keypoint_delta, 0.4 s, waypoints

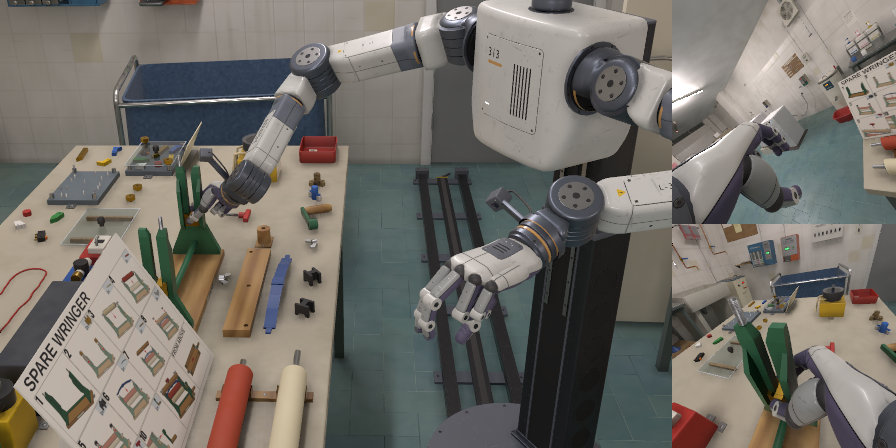R -336 767 1572, -71 70 1, 3 1 100, 24, tips 15 27 124, 24 66 125, 6 66 125, -10 43 56, -22 42 51. L 126 548 791, -42 86 -28, 73 50 47, 52, tips 15 -13 124, 24 -80 125, 7 -81 125, -10 -40 66, -22 -39 59. Base. Camera 882, -1 45 89, 100 2 0

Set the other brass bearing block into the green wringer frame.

R500501500499500473501501527t500485500i500515500m500515500r500500504l501498504 L500500500502502502496498498t500501500i500500500m500500500r500500500l500500500 B500500500
